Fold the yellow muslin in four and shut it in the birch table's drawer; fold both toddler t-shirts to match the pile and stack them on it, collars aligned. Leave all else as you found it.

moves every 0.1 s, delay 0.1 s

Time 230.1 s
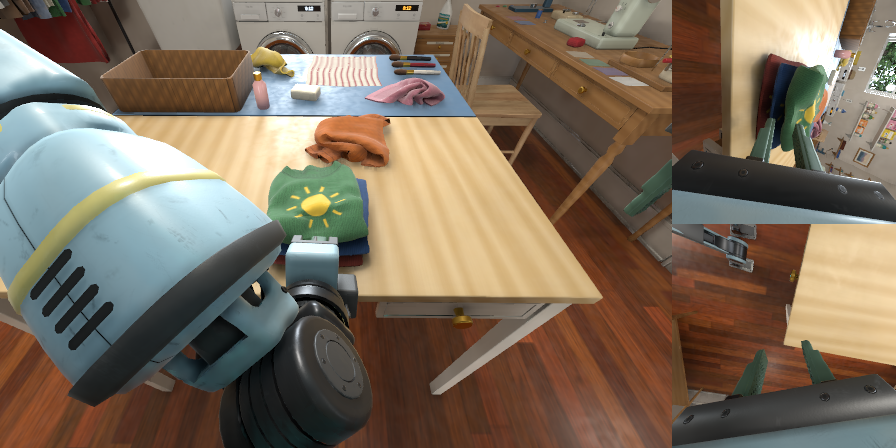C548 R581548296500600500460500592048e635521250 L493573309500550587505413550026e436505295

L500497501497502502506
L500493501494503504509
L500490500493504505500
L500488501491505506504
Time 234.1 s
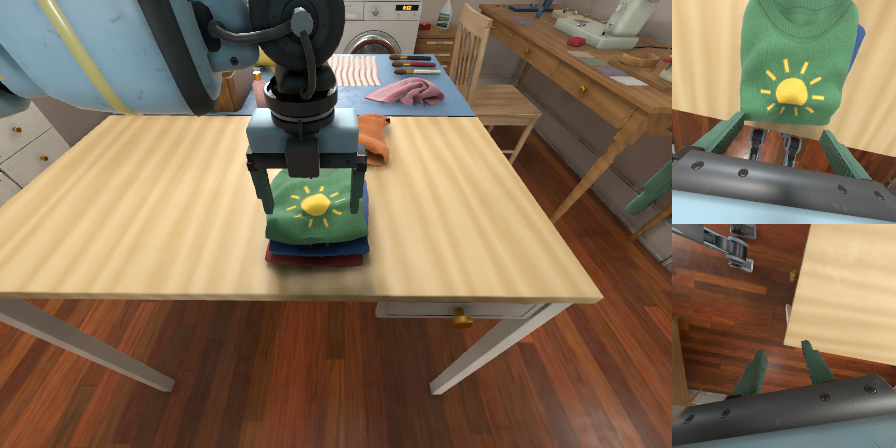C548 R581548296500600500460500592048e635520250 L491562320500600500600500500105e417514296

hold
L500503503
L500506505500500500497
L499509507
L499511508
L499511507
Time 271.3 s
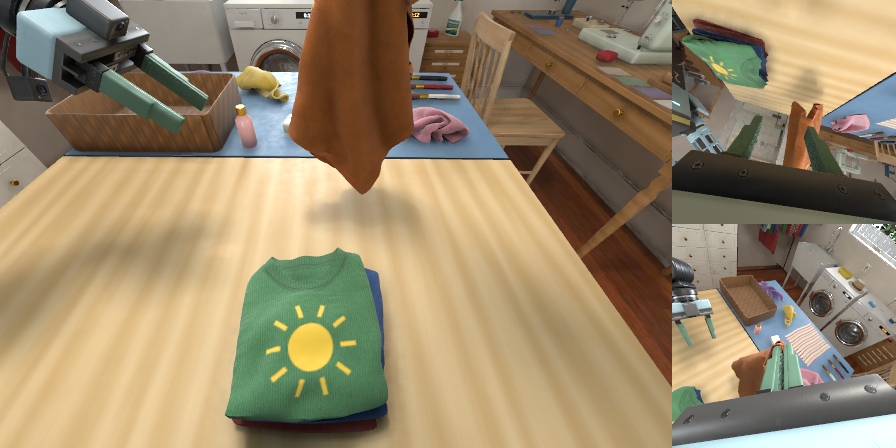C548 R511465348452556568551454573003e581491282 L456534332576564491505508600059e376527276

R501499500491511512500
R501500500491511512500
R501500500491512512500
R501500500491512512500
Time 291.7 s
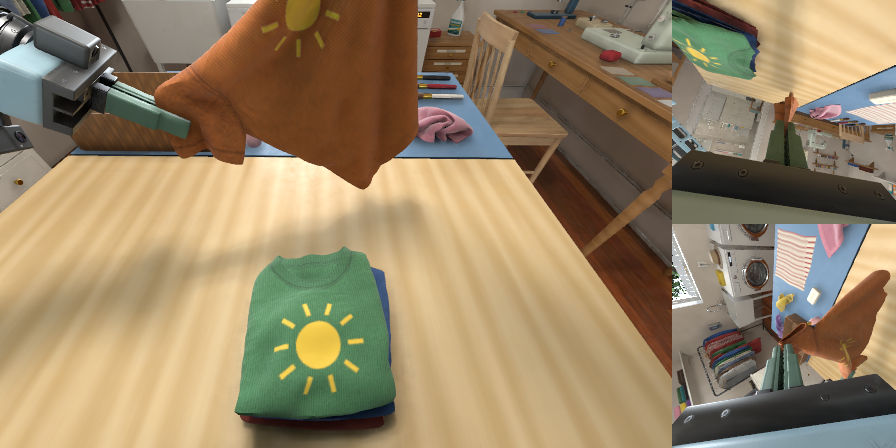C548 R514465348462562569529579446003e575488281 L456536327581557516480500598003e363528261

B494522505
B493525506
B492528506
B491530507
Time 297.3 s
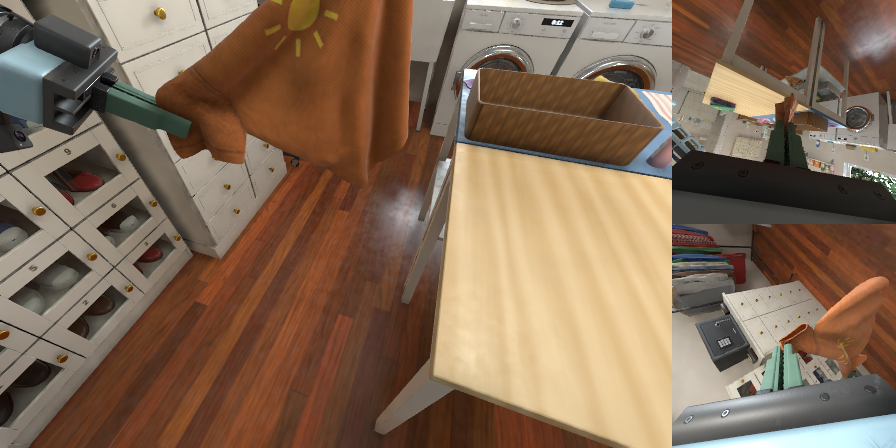C548 R514465348463562569529579446003e577489281 L456536327580557516481500598003e365528262

hold
hold
hold
hold
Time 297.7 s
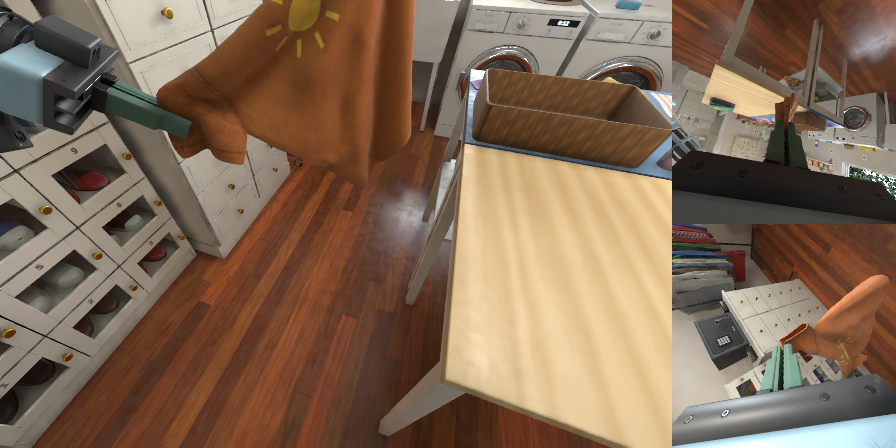C548 R514465348463562569529579446003e577489281 L456536327580558516481500598003e365528262

hold
hold
hold
hold
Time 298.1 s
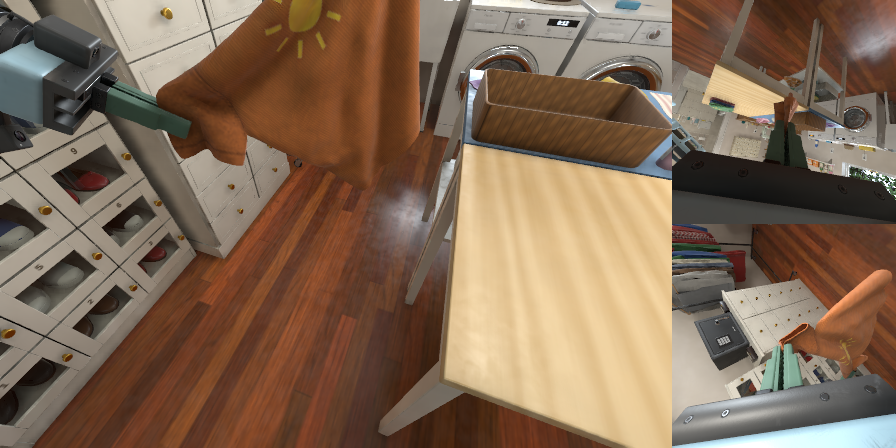C548 R514465348463562569529579446003e577489281 L456536327580558516481500598003e365528262

hold
hold
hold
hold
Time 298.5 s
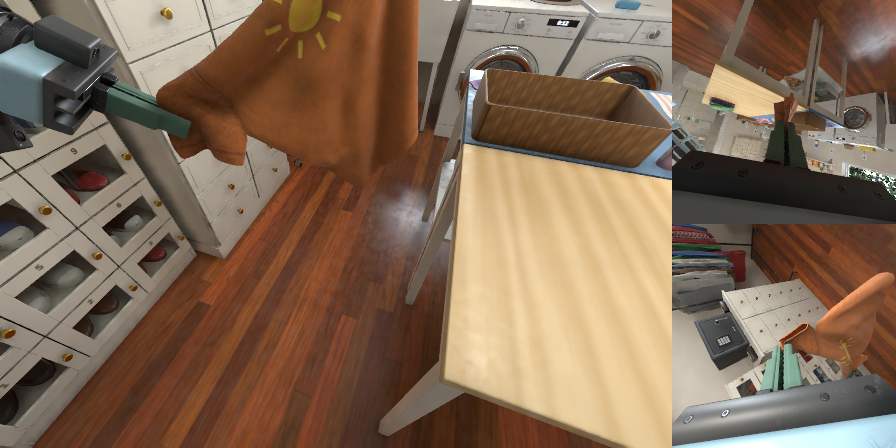C548 R514465348463562569529579446003e577489281 L456536327580558516481500598003e365528262

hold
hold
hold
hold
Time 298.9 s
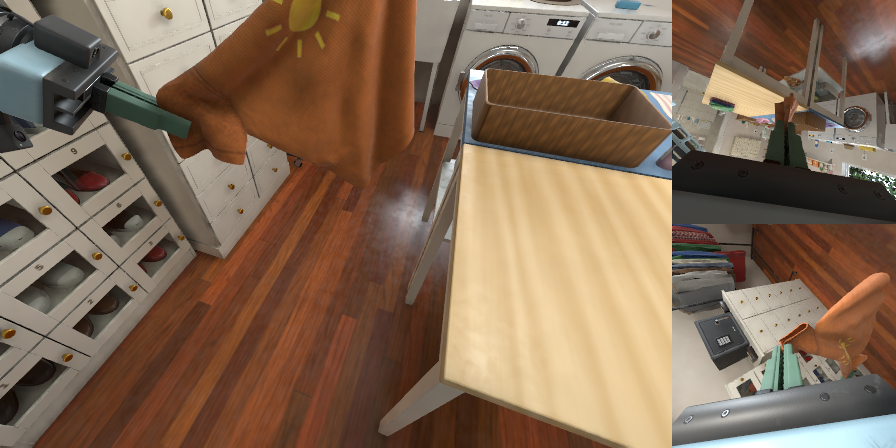C548 R514465348463562569529579446003e577489281 L456536327580558516481500598003e365528262

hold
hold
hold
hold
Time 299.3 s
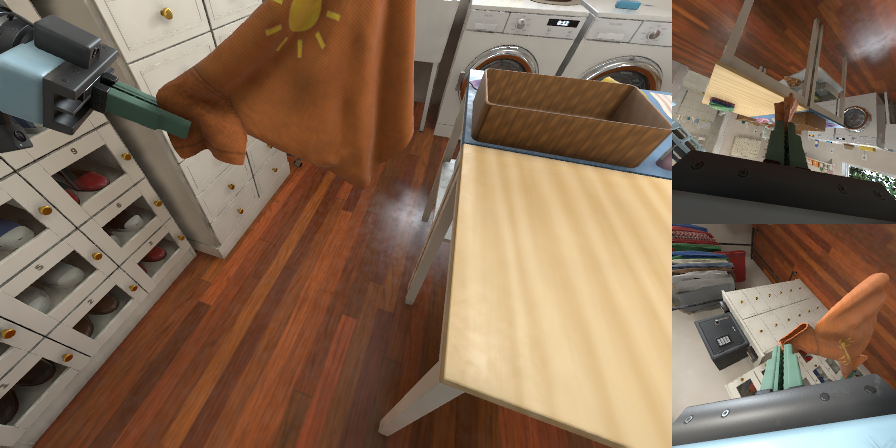C548 R514465348463562569529579446003e577489281 L456536327580558516481500598003e365528262

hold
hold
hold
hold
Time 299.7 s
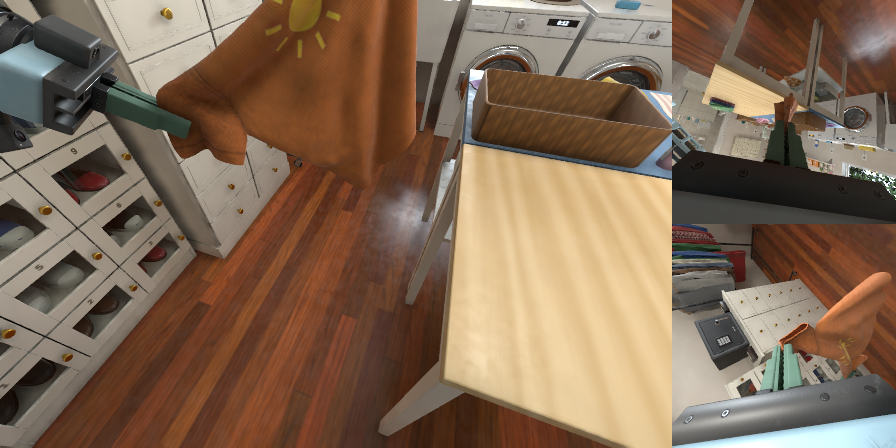C548 R514465348463562569529579446003e577489281 L456536327580558516481500598003e365528262

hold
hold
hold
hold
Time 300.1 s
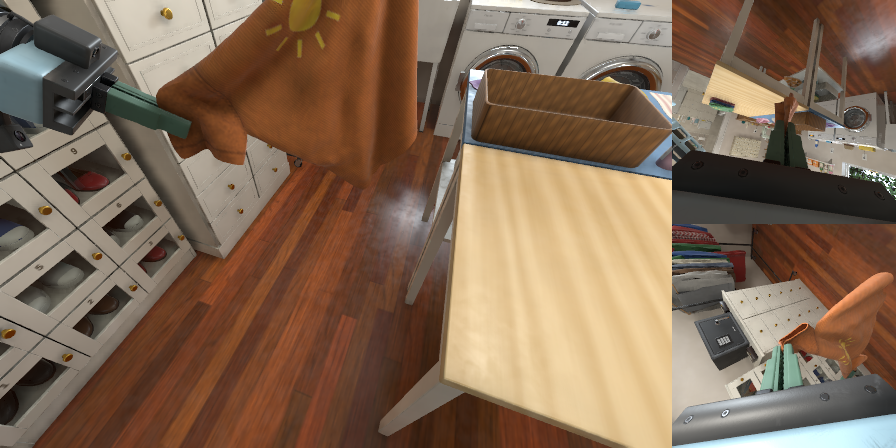C548 R514465348463562569529579446003e577489281 L456536327580558516481500598003e365528262

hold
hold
R502503503 L502501498499499501500
R504506506500499500500 L503502496498497502500
R505509508 L504503495498496503500
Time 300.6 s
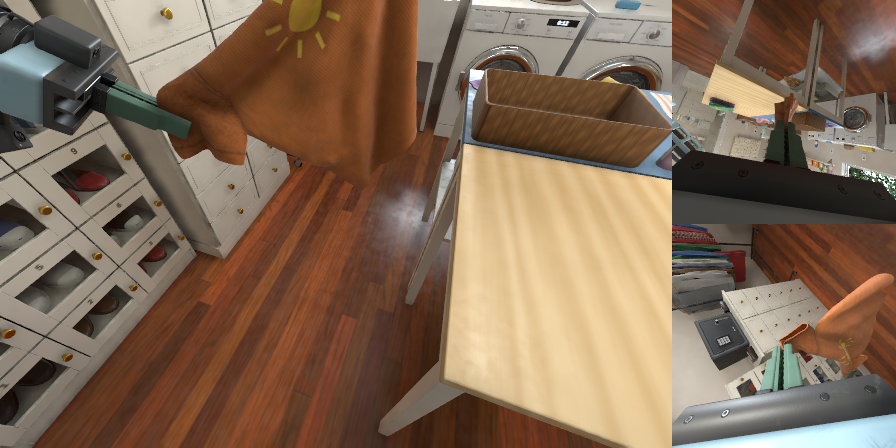C548 R515466349463562569529579446003e577490282 L457536326580558516479501598003e365528262

R506510508500499500500 L505504495498496503500
R506510509500499500500 L505505494497496503500
R507511510499498500500 L506504494496496504500
R507513512 L507504493496495504500
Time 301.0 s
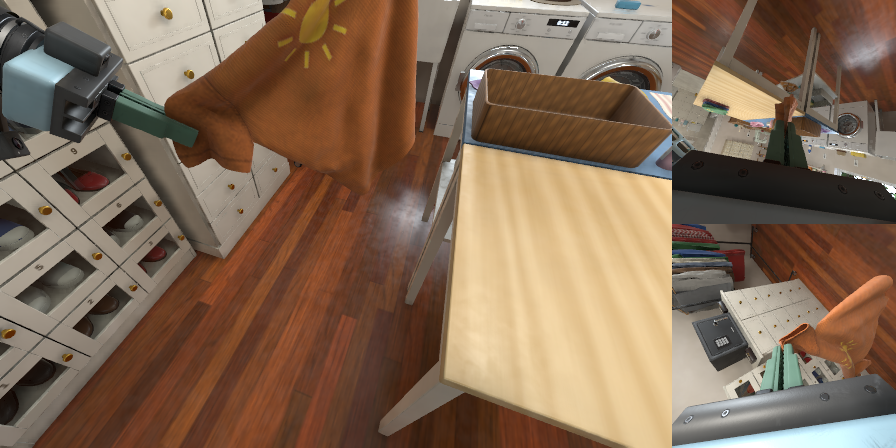C548 R517469352462562569530579446003e579492283 L458538324576562519474503597003e365527262

R507514512500498499500 L508505493496494504500
R507516513500498499500 L508505491496494505500
R508516513500498500500 L509504491496494505500
R509518514500498500500 L510504491495494505500
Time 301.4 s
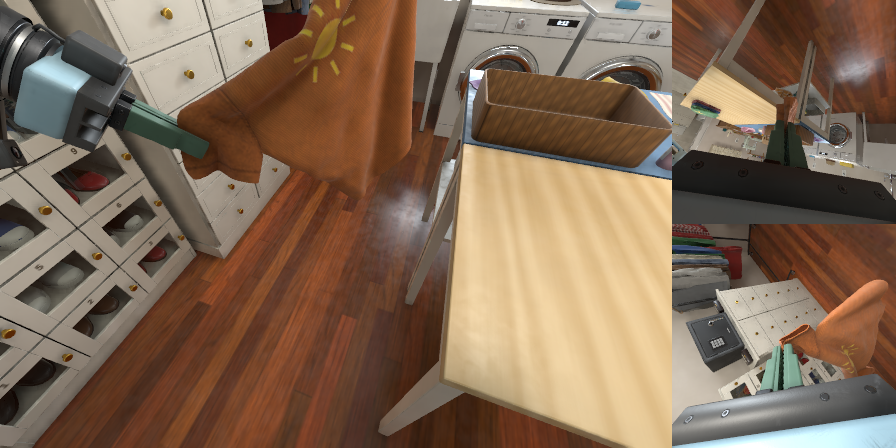C548 R520475357460563567532578446003e581497285 L462540321570568521466506594003e366524263

R509519514500498500500 L510505492495493506500
R508520515499498500500 L511505492495493506500
R508521516499498499500 L512504491495493506500
R508522516500498499500 L512504491495492506500
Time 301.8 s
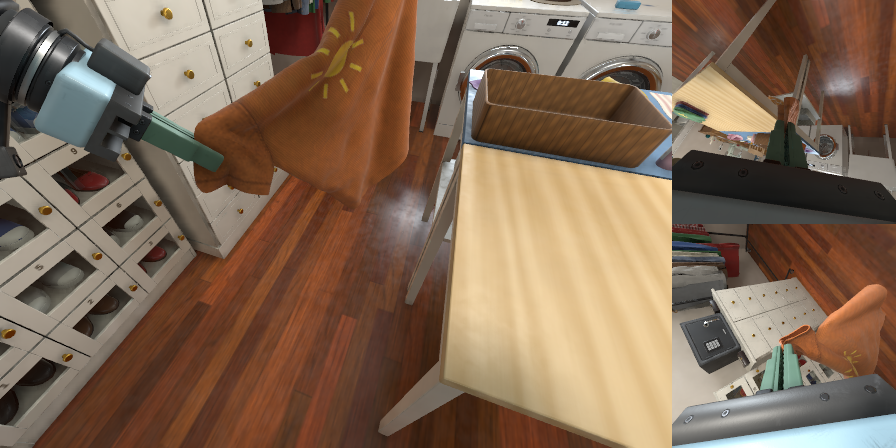C548 R524485364458563565534577447003e585504288 L467542317561576522455510589003e370519266

R509523515500498500500e509514503 L513504491494492506500
R509524515500497500500e508513503 L514504491494492507500
R508524515499497500500 L514504491494492507500
R507526516499498500500 L515503492494492507500
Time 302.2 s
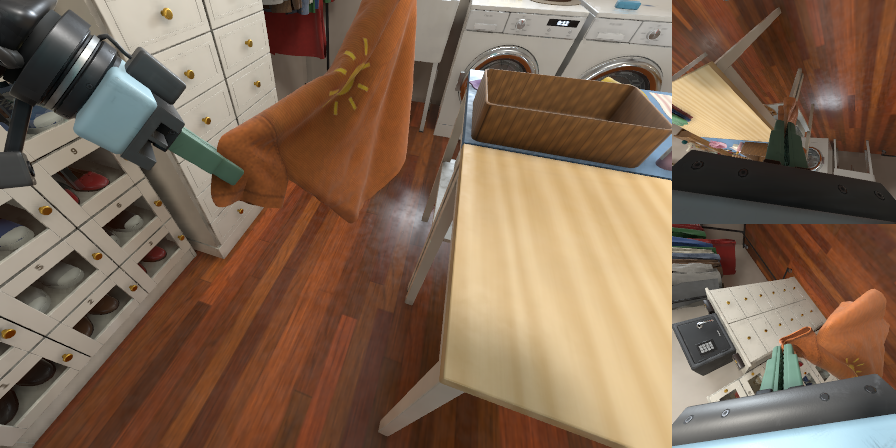C548 R528495371456564563537577448003e588510289 L472544313550583523443512581003e376512271

R507525515500498499500 L515502492494492507500e521488516
R507526514500497499500 L516503492494492507500
R507526514 L516503493495491506500
R507526514500498500500 L516502494495491506500e526491516
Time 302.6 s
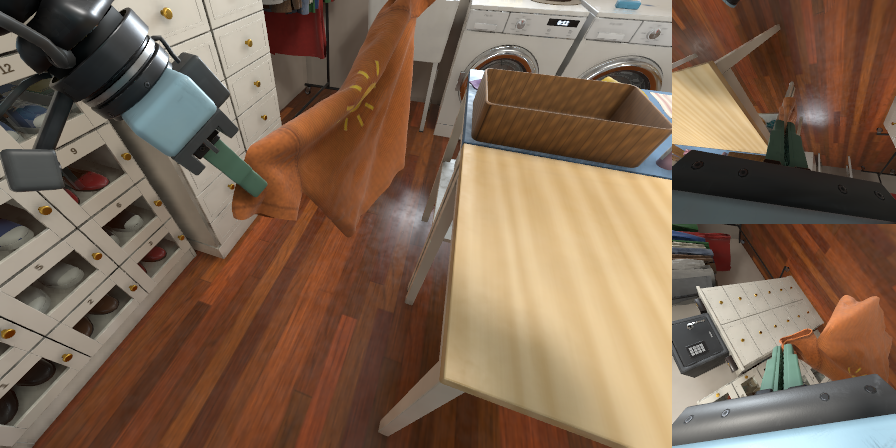C548 R531506377454565561539576449003e589517291 L479545310539590520432513573003e386507278

R506527513499497500500 L517501494494492507500e527495518
R505526512499497500500 L517502495494492507500e527494516
R505526512500498499500 L517502495494492506500e527490512
R504525510500498499500 L516501495495492506500
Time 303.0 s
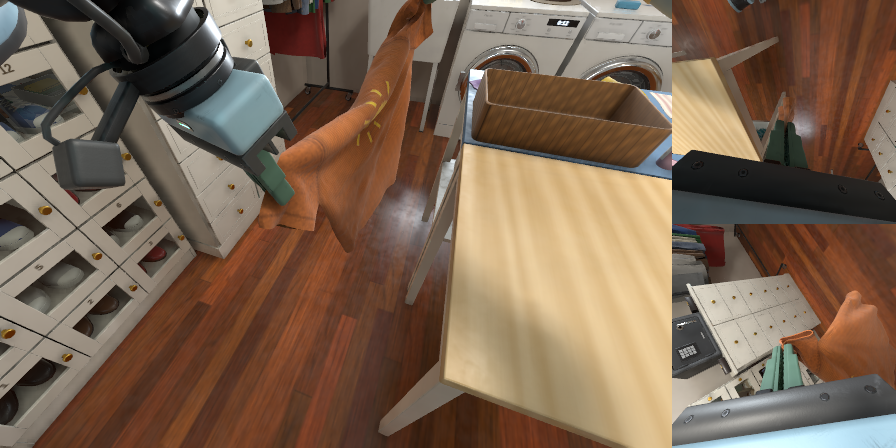C548 R533517383452565559541576449003e589523292 L486546307527595517423511562003e397504284

R504525509500498500500 L516501496495493506500
R504524509500498500500 L516501497495493506500
R504523509499498500500 L516502498495493505500e527498510
R502521508499497499500 L515501498496493505500e525504511
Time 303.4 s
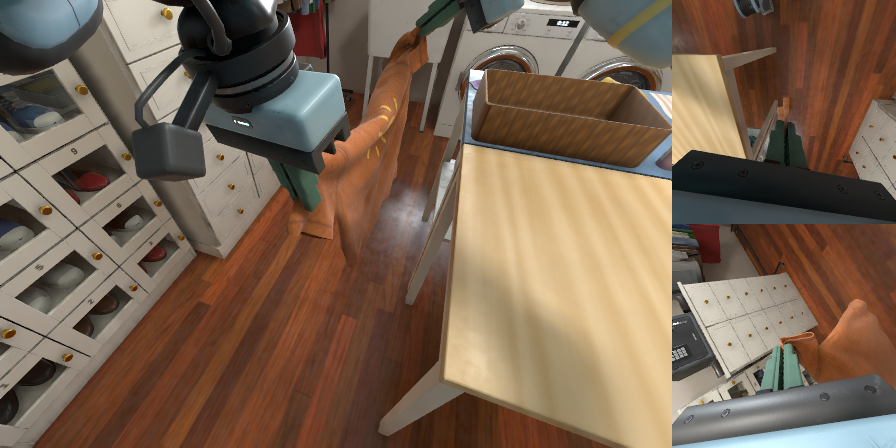C548 R535528387451566557543576450003e589528293 L493547306517598512415508552003e409500288

R502521507 L514501498496493505500
R503520506500498500500 L513500498496494505500
R504519506 L513500499496494505500
R503517505500499500500 L513501499496495504500
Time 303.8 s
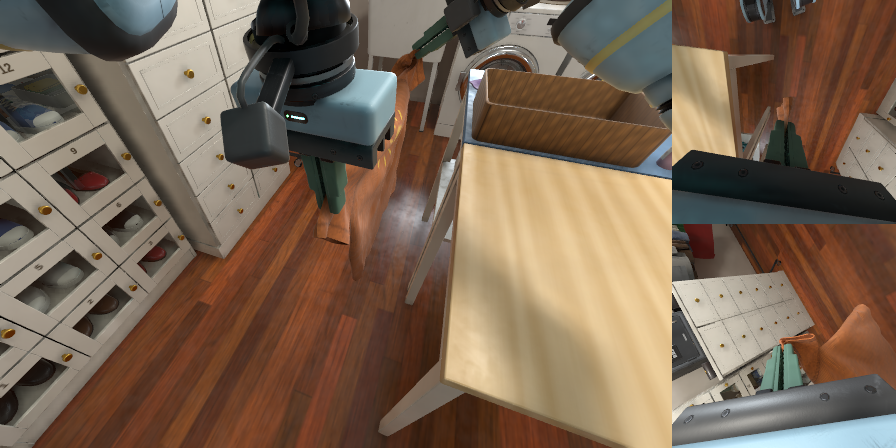C548 R536536390449566555545575451003e589531294 L498547305510599508411505545003e417500290

R501516505500498499500 L512501500497495504500
R501514504 L510500500497495503500
R501514503e501504500 L509500500497496503500
R501512503500499500500 L508500500498497503500
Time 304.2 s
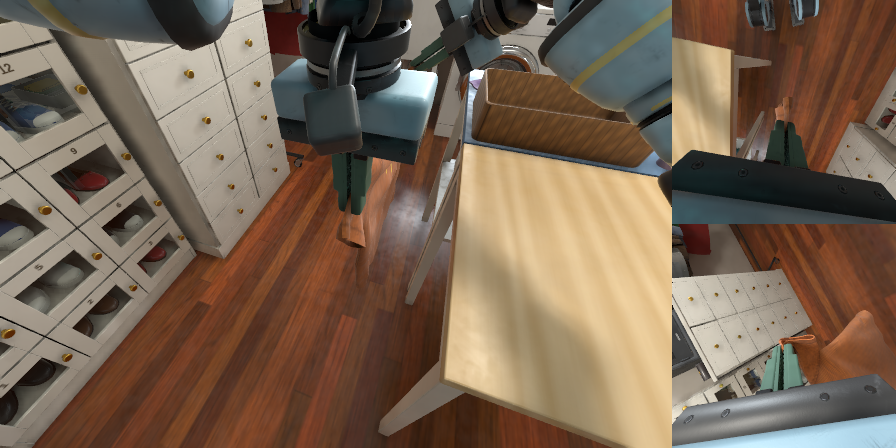C548 R537544392449567554546575452003e588535294 L504547305503600502407502537003e427499292

R501510502 L507500500498497502500
R501506501 L504500500499498501500
hold
L500500500
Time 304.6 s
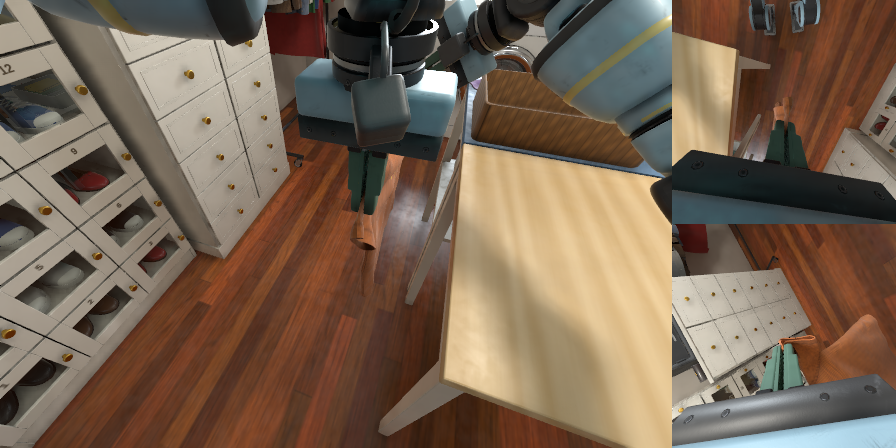C548 R537547393448567554546575452003e588537294 L506547305500600500406500533003e430499292

hold
hold
hold
hold
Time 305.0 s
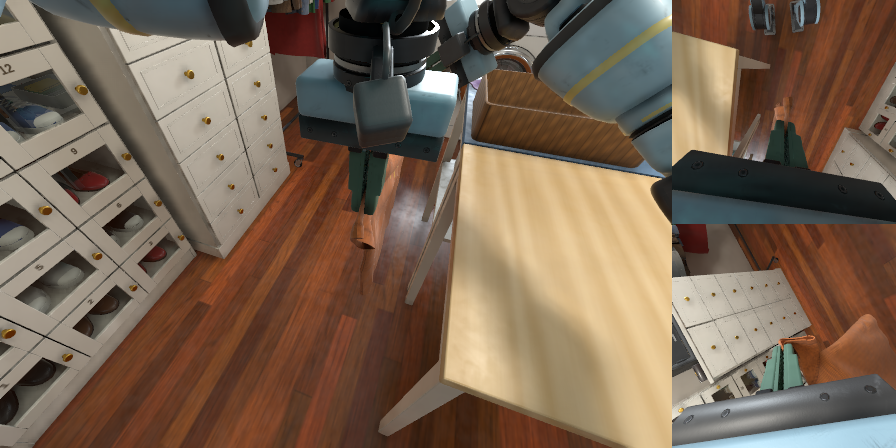C548 R537547393448567554546575452003e588537294 L506547305500600500406500533003e430499292

hold
hold
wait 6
R502504500499500499500 L502504499
R504508499498500498500 L504508498
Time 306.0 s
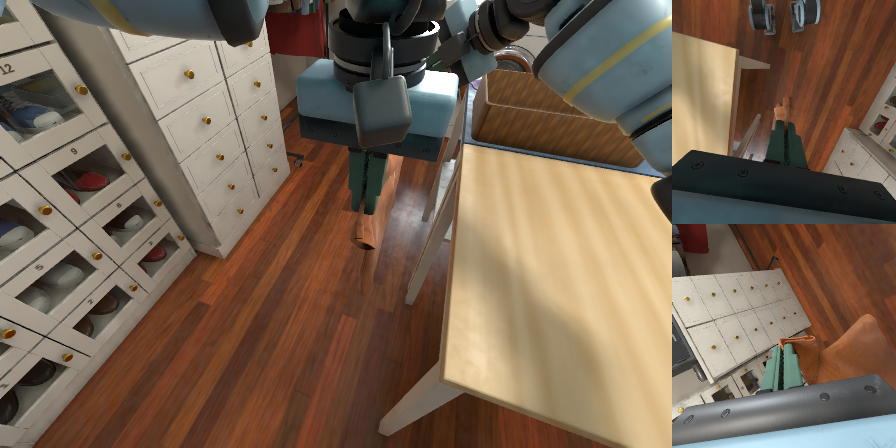C548 R538548393448567553547574452003e588537294 L507548305500600500406500533003e431499292

R506511498497501497500 L506511498
R508513498496501497500 L507513498
R509516497496501496500 L508516497
R509518497495502496500 L509518497
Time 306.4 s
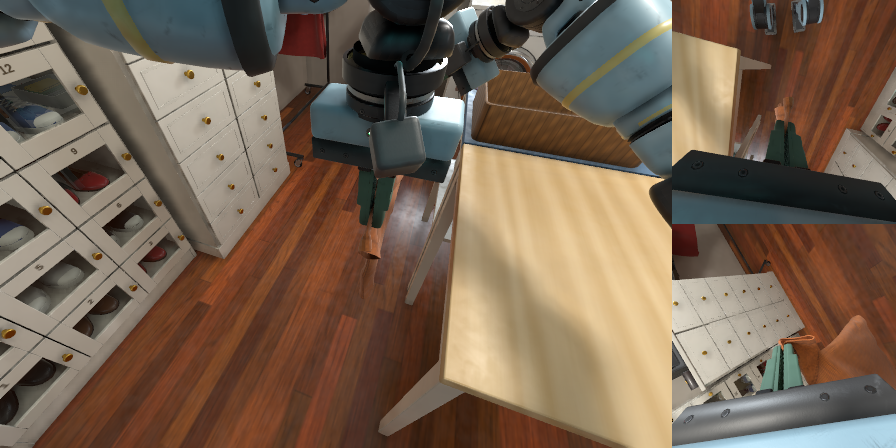C548 R540552392451571551549570448003e588537294 L509552304500600500406500533003e432501293

R510519497495502496500 L511518496
R511519497495502495500 L511519496
R512520497495502495500 L511520496
R511519496495502495500 L510520496
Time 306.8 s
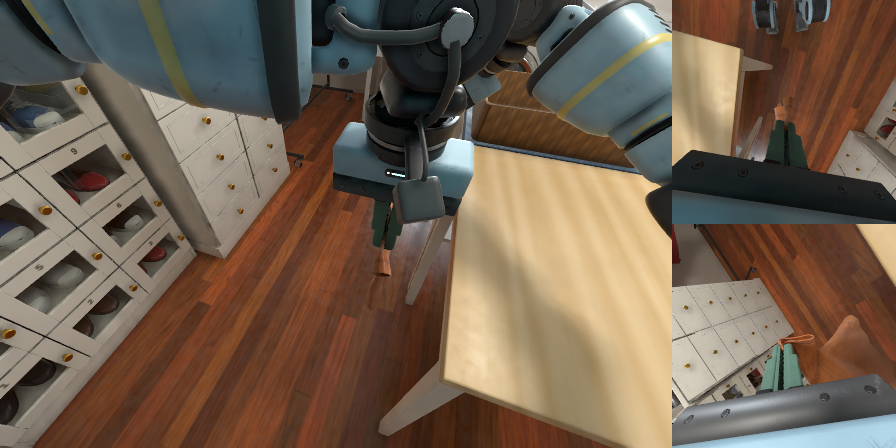C548 R545562390459579546552562441003e589539294 L514562302500600500406500534003e437505295

R510519496495502495500 L510519496
R510518497495502496500 L510518496
R509517497496501496500 L509516497
R508514498496501496500 L508514498
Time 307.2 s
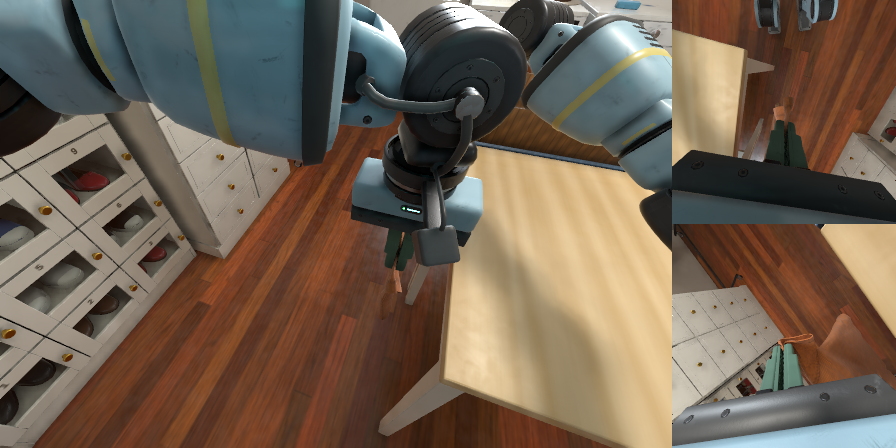C548 R550570389465584541554554436003e589541294 L518570301500600500406500533003e442509296

R506511498497501497500 L506511498
R504508498498501498500 L504508498
R503506499 L503505499
hold
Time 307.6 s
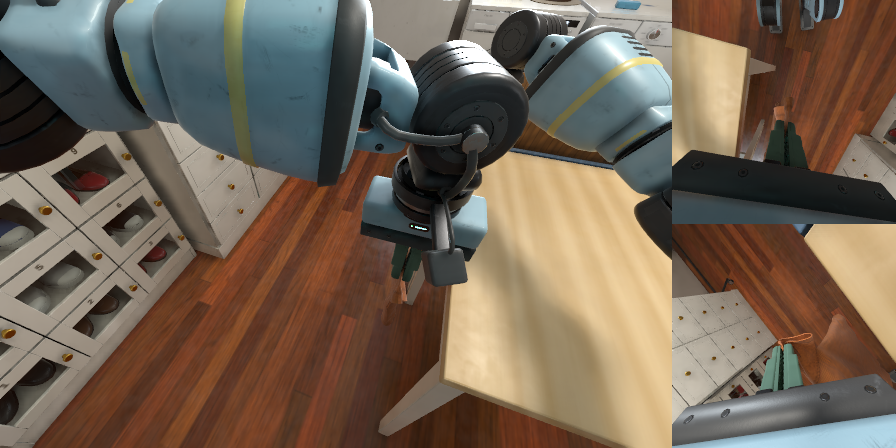C548 R551573388468586539555550433003e589541294 L520573300500600500406500533003e443511297

hold
R500499500
hold
hold
hold
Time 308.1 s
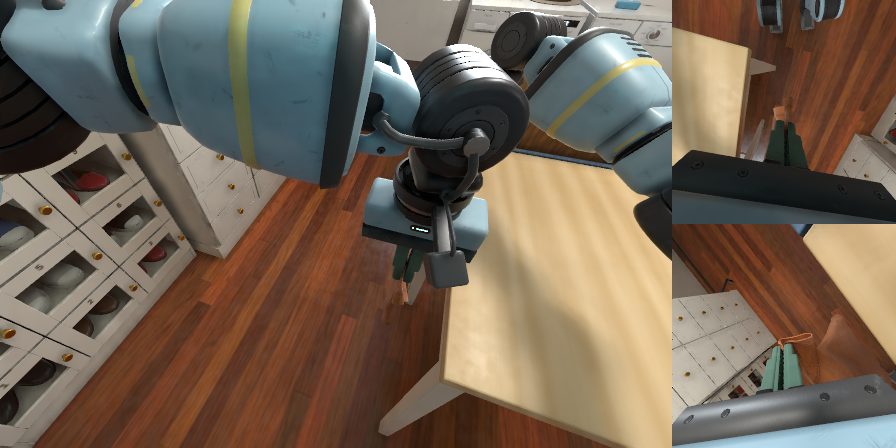C548 R552573388468586539555550433003e589542294 L521574300500600500406500533003e444511297

hold
B499498500
B498495500
B497491500
B496486500
